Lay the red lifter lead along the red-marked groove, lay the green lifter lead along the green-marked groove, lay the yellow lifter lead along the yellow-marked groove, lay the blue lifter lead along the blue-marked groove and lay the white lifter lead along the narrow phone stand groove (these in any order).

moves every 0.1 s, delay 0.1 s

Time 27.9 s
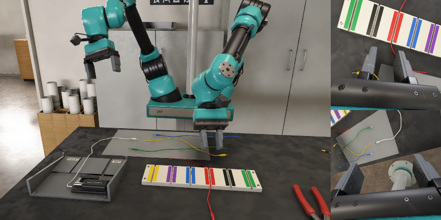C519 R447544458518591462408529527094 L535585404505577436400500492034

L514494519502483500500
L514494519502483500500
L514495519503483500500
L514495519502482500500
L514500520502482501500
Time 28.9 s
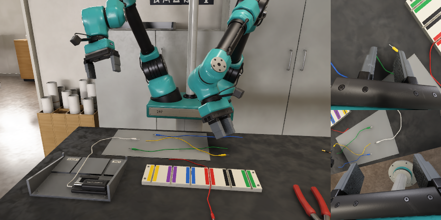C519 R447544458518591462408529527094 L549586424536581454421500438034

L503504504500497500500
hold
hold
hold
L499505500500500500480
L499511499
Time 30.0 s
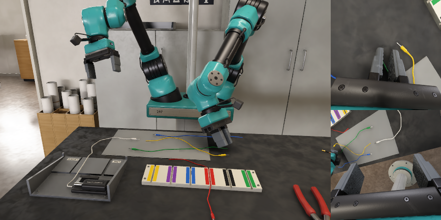C519 R447544458518591462408529527094 L549596424537581455423500436014

hold
L500502500501499500486
hold
L501503500500500500500
hold
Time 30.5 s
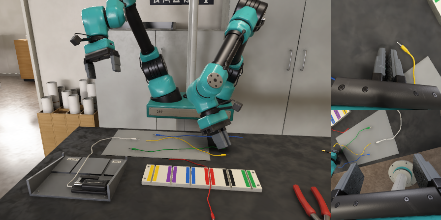C519 R446544458518591462408529528094 L549596424537582456424500435001

hold
hold
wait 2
L501497500
L501491499
L502486497499504499500
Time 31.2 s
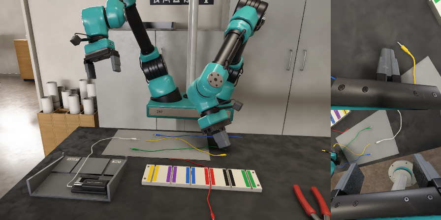C519 R447544458518591462408529527094 L549595424537582456423500436000

L503485495498509498500
L504490493497512498500
L505494491496515498500
L506497491495517497500
L506498491495517498500
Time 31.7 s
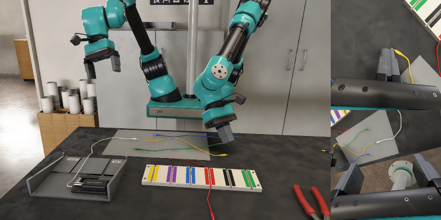C519 R447544458518591462408529527094 L552590420529577443411500455000

L506498491495517498500
L506497491495516498500
L506498492495516499500
L506498491495516500500
L506498490494516500500
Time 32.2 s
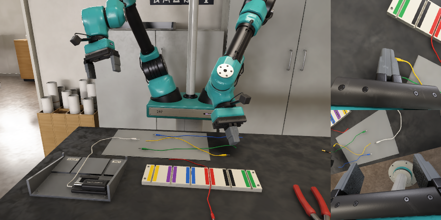C519 R447544458518591462408529527094 L555589415510570430401500486000

L505499487494516499500
L502502475494514500500
L500505464494511500500
L498505460495508500500
L498504464496504500500
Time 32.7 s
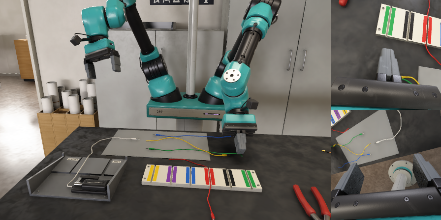C519 R447544458518591462408529528094 L556590401493563422400500509000

L498503473497501501500
L498502482
L499501491499500500500
hold
hold
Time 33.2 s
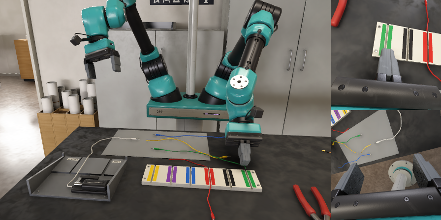C519 R447544458518591462408529527094 L555591392492560421401500510000

hold
hold
hold
hold
L499501495
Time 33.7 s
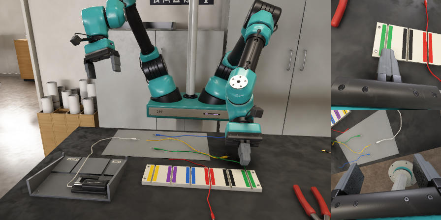C519 R447544458518591462408529527094 L555591392492560421401500510000

L499502490
L500502488
L500502488
L500500488
L499499487
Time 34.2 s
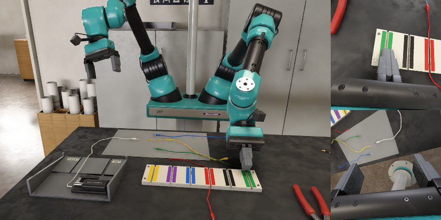C519 R447544458518591462408529528094 L555592386492560421401500510000

L498500482
L497501476501500500500
L497500473502500500500
L496500473503500500500
L497501472503500500500
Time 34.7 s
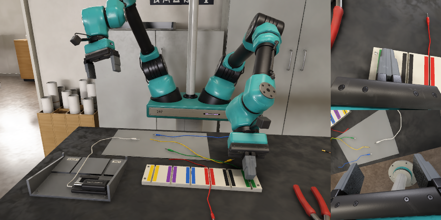C519 R447544458518591462408529528094 L554592374493563423400500510000

L497502472503501500500
L497503473502501500500
L498504475
L498504479
L498503483500500501515
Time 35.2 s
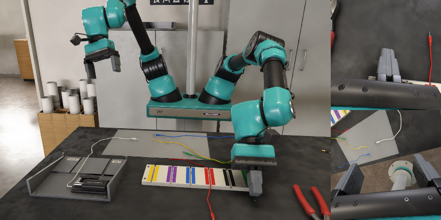C519 R447544458518591462408529528094 L552594360492566425401500510000

L499501489
L500501495
hold
hold
L500497501
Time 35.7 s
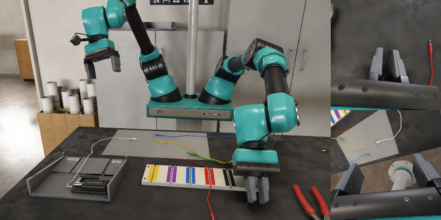C519 R447544458518591462408529527094 L552594357492566425401499510015

L500491502500500500531
L501487510
L502486521502500499500
L503488533503500499500
L504494543505500500500
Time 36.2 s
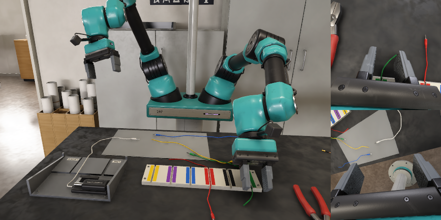C519 R447544458518591462408529527094 L553588366492567427401500510045

L505497548506500500500
L505498549506500499500
L504498547505500499500
L504499541505500499500
L503499532504500499500
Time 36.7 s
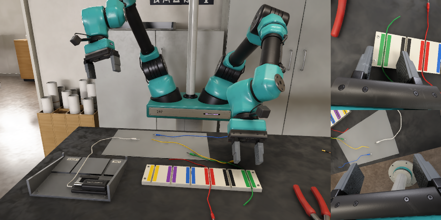C519 R447544458518591462408529527094 L555587390493574433401500510046

L502500521503500500500
L501501512
hold
hold
hold
R502503499500502501460 L503498504501499500540
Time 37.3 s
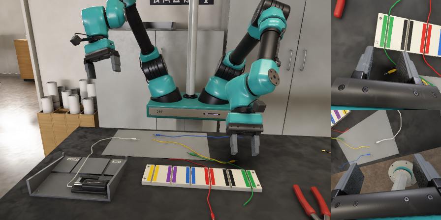C519 R447544458518591462408529528094 L556587396493575434401500510046

R505506497499505502460 L507494510501498500540
R510510495499509503460 L513488519501496500540
R513514493498512503460 L516484526501494499535
R515517493498513504461 L519482529501493499500
R516518493498514504500 L521481532501493500500
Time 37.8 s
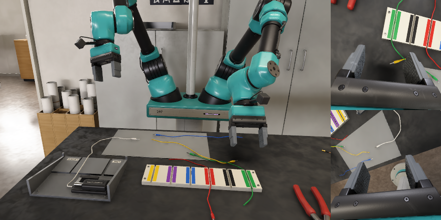C519 R451550455508591459412526541059 L562581406498576435400500503081

R518517492498515505500 L522480533501493500500
R518518492499515505500 L521480534501493500500
R518519492499515505500 L522480534501492500500
R519519492498516505500 L523478536502492500500
R520520491499518505500 L524477538502492500500
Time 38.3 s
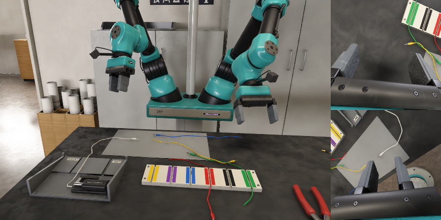C519 R460560451487590458425518563034 L574570424506577436401500490094

R520522490500518506500 L526476539501491500500
R520522490500517506500 L526477538501491500500
R521522491500518506500 L526476539502492500500
R521521491501518506500 L524478537502492500500
R521521491502517506500 L521481533501493500500
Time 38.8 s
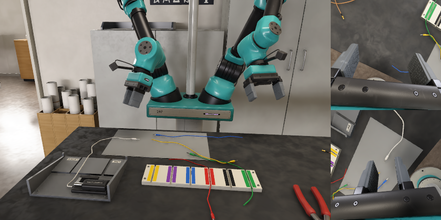C519 R472572446464587466448511585034 L588557445516578440403500474094

R521521491502517505500 L517484527501494500500
R522522491502517505500 L513489519501495500500
R521521491502516506500 L508493511
R519520491503515505500 L504497505501499500500
R516515493502513504500
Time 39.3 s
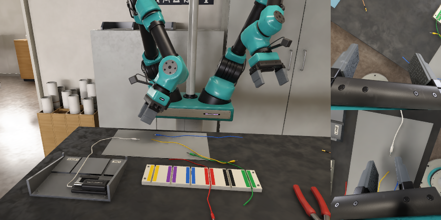C519 R483583441447583484476503597034 L595551456521579442406500466094

R511511495502509503500
R507507497501505502500
R503503499
hold
hold
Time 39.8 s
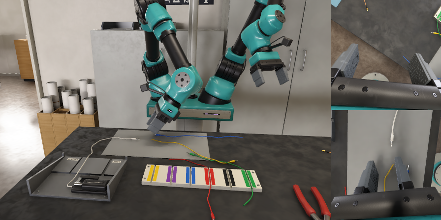C519 R488588440442581493488500599034 L595551456521579443406500466094

hold
R499505500500502500484
R499511499500503499500
R499517499500504499500
R500519500500504500500
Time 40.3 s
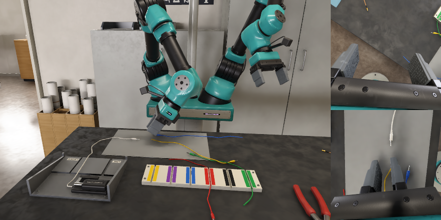C519 R487592439443582495492500600018 L595551456521579443406500466094

R500516500
R500510500500501500500
hold
R500502500
hold
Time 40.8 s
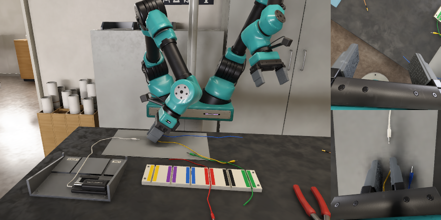C519 R487597440442582497495500600018 L595551456521579443406500466094

hold
R500502500
R500504500
hold
hold
R500503500500500500482
R500502500
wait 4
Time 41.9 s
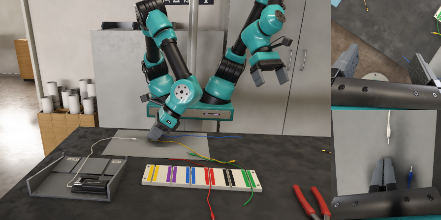C519 R487597440442582497495500600000 L595551456521579443406500466094

hold
hold
R499495499
R499489499500499500500
R501486498500495501500
R502486496499490502500
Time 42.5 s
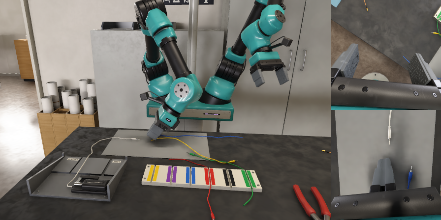C519 R487594439442582496493500600000 L595551456521579443406500466094

R502491494499486503500
R503496493499483503500
R503500493499482503500
R503499493499482503500
R503499493499482503500
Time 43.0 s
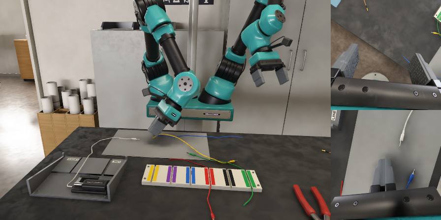C519 R489591436442578478465500594000 L595551456521579443406500466094

R503499493498482503500
R503500493498482502500
R504500493498482502500
R504499494498482503500
R504499494498482502500
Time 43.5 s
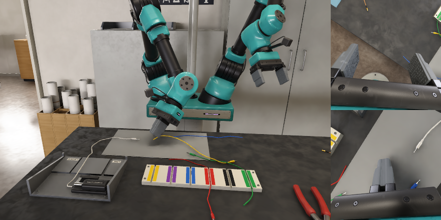C519 R491590432449574457436500576000 L595551456521579443406500466094

R503499494497482502500
R503499494497482502500
R504499494497482502500
R504500494497482501500
R504500494497482501500
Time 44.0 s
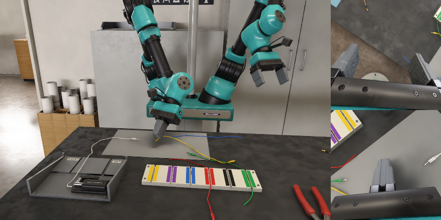C519 R493590429464570438414500550000 L595551456521579443406500466094

R503499492497482501500
R502500484497483501500
R501502473496483501500
R500503462496486500500
R498504455496489500500
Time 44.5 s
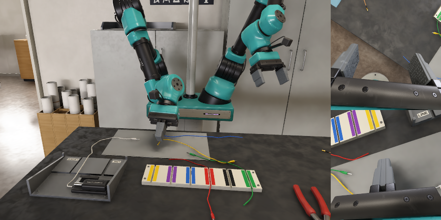C519 R494590420484565426402500520000 L595551456521579443406500466094

R497504454496492500500
R496504459496495500500
R498503470497497500500
R498503480
R498500490 L500500500
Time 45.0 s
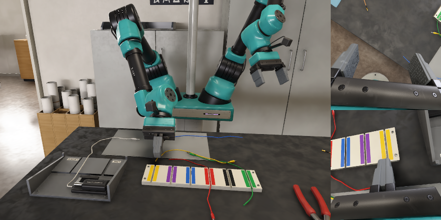C519 R493592399493561421400500509000 L595551456521579443406500466094

hold
hold
hold
hold
hold
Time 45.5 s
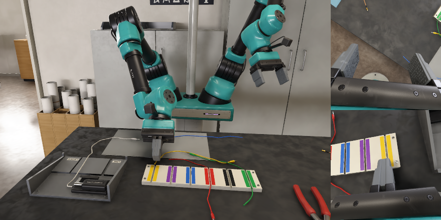C519 R493592398493560421400500509000 L595551456521579443406500466094

hold
hold
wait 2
R499502496
R498504491500501500500
R497504489
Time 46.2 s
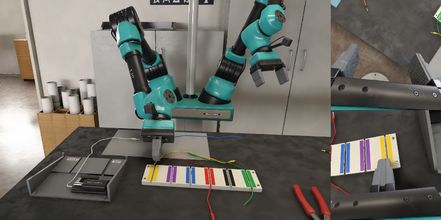C519 R492593396492560421400500510000 L595551456521579443406500466094

R498502489
R497501488
R498499487
R499500482
R499500476501500500500
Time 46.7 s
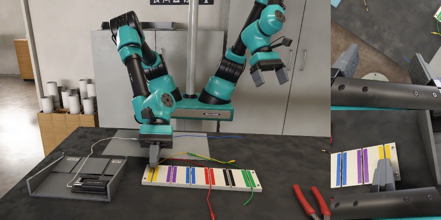C519 R491593390492560421401500510000 L595551456521579443406500466094

R498500472502500500500
R497501469504500500500
R497501469504500500500
R498502471503500500500
R498505474
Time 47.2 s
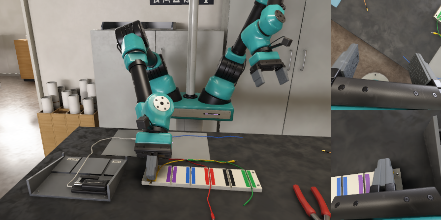C519 R490594374492565424401500510000 L595551456521579442406500466094

R498504477
R497503480
R498500485500500500515
R499500491
hold
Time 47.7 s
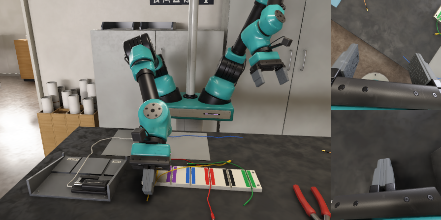C519 R489596363493566425400500509008 L595551456521579443406500466094

hold
R500499500
R500494501
R501489504500501500531
R502486514501501500500
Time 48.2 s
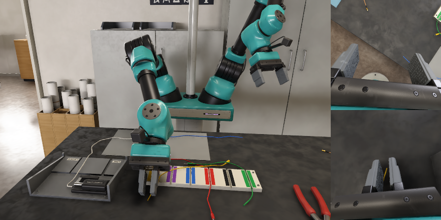C519 R489594363493566425400500510015 L595551456521579443406500466094

R503488526502500500500
R503491537504500500500
R504496547505500499500
R505499549505499499500
R504500550506499499500
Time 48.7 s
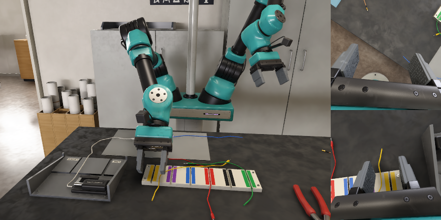C519 R491589382492570429401500511046 L595551456521579443406500466094

R504500544506500499500
R503499538505500499500
R503500528
R502500517502500500500
R501501508502500500500
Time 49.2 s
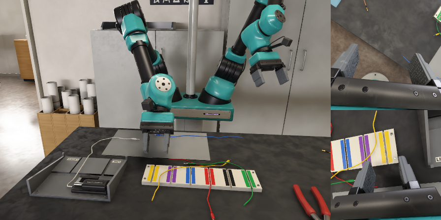C519 R493588401493574434401500510046 L595551456521579443406500466094

hold
hold
hold
R500500499500502500469
R501500497501505500500
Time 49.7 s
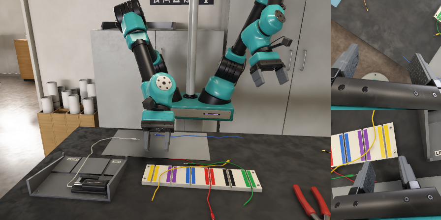C519 R493588402493575435401500511046 L595551456521579443406500466094

R503501495501509500500
R505501493502513500500
R506501491502516500500
R506501491502517500500
R506502490502518499500
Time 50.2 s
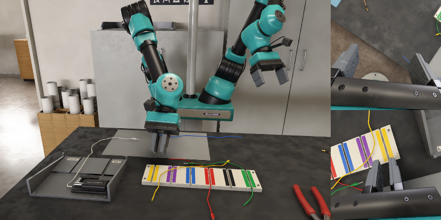C519 R495589399480577440405500532015 L595551456521579443406500466094

R506501491502518499500
R507501491502519499500
R507501491502518499500
R507502491502519499500
R506501491502518499500
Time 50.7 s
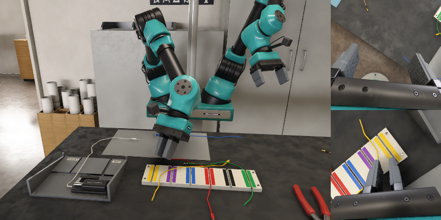C519 R498590394464580453421501562015 L595551456521579443406500466094

R506501491502518499500
R506501492502517499500
R505505495501514499500
R503509497501510498500
R502511498501506499500
